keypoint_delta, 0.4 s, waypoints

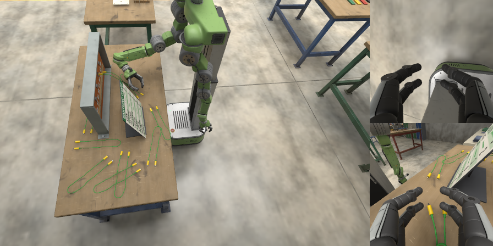R -244 1186 967, 61 47 -64, -72 0 -69, 34, tips 18 -25 147, 18 25 146, -18 25 147, -18 -25 147. L 330 1621 854, 29 96 -7, -95 27 -14, 40, tips 18 28 147, 18 -28 147, -18 -28 147, -18 28 147. Base. Camera 2112, 7 87 49, 100 -8 0

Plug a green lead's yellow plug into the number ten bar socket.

R500510495507497508511496504i500500500m500500500r500500500 L501500500495502499503500500t500500500i500500500m500500500r500500500 B500500500
